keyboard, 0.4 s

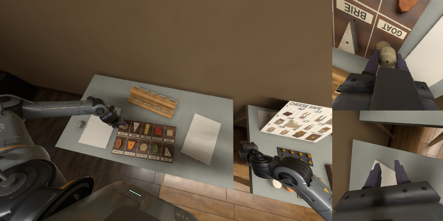R 439 650 37, 34 86 39, 21 34 -92, 36. L -332 808 201, 0 100 0, -100 0 -10, 44. Base. Head 22 69. Camera 865, 0 93 36, 100 0 0

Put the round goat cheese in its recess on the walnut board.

L> d12 f4 s3 q1 x5
